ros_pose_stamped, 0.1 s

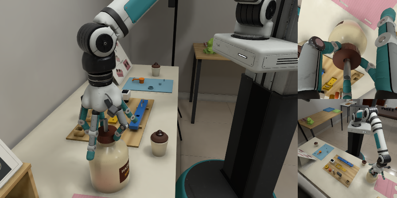R 654 299 173, -2 -2 -100, 75 -66 0, 51, tips 0 -34 146, 95 -31 143, 19 27 146, -20 27 146, -95 -31 143. Base. Camera 643 821 519, -18 -88 -43, -98 20 1
pose: {position: {x: 0.6540, y: 0.2987, z: 0.1732}, orientation: {x: 0.912, y: 0.411, z: -0.011, w: 0.004}}
gripper: {position: 0.0507}
thumb: {thumb_x: 0.0000, thumb_y: -0.0337, thumb_z: 0.1458}
index: {index_x: 0.0951, index_y: -0.0306, index_z: 0.1431}
middle: {middle_x: 0.0187, middle_y: 0.0269, middle_z: 0.1458}
ring: {ring_x: -0.0204, ring_y: 0.0267, ring_z: 0.1458}
little: {little_x: -0.0946, little_y: -0.0305, little_z: 0.1434}
base: {forward: 0.0000, left: 0.0000, turn_left: 0.000}

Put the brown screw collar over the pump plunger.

pose: {position: {x: 0.6533, y: 0.2983, z: 0.1709}, orientation: {x: 0.983, y: 0.185, z: -0.012, w: 0.001}}
gripper: {position: 0.0358}
thumb: {thumb_x: -0.0010, thumb_y: -0.0094, thumb_z: 0.1346}
index: {index_x: 0.1008, index_y: -0.0328, index_z: 0.1389}
middle: {middle_x: 0.0050, middle_y: 0.0087, middle_z: 0.1359}
ring: {ring_x: -0.0068, ring_y: 0.0078, ring_z: 0.1358}
little: {little_x: -0.0992, little_y: -0.0320, little_z: 0.1395}
base: {forward: 0.0001, left: 0.0000, turn_left: 0.000}
